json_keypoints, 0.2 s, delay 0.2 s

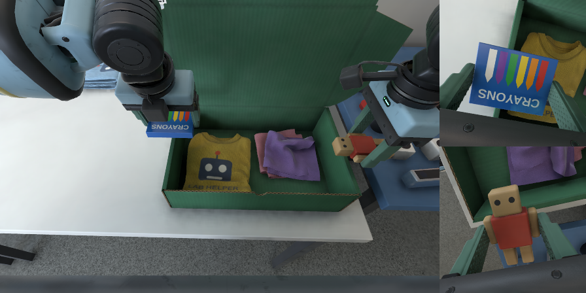R 432 -263 939, 0 1 -100, 100 -3 0, 60. L 494 96 941, 25 0 -97, -2 -100 0, 89. Base. Head 0 54. Camera 201 -1 1260, 58 0 -81, 0 -100 0
{"right": {"points": [432.6, -263.8, 1059.1, 392.4, -261.6, 939.2, 471.9, -263.8, 939.0]}, "left": {"points": [463.4, 96.5, 1056.8, 492.8, 41.9, 940.6, 495.1, 150.5, 940.9]}, "base": [0.0, 0.0, 0.000], "head": [0.001, 0.950]}

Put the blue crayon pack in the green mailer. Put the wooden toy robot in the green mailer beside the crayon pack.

{"right": {"points": [431.9, -263.5, 1059.5, 393.8, -261.4, 939.6, 469.4, -263.5, 939.4]}, "left": {"points": [463.0, 97.1, 1057.1, 492.5, 44.4, 941.0, 494.7, 149.1, 941.2]}, "base": [-3.6, -36.1, -0.001]}
